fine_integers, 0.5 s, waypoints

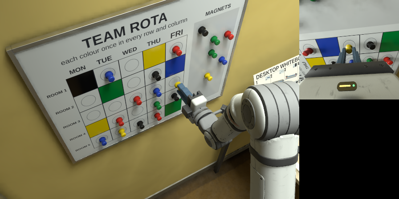R 638 75 1146, 94 33 0, -1 1 -100, 19. Camera 19 246 1880, 63 -5 -78, -13 -99 -4
63813,7524,114611,-13474,9647,-9477,1945

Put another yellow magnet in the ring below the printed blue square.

65301,8123,114729,-13526,9637,-9448,1750
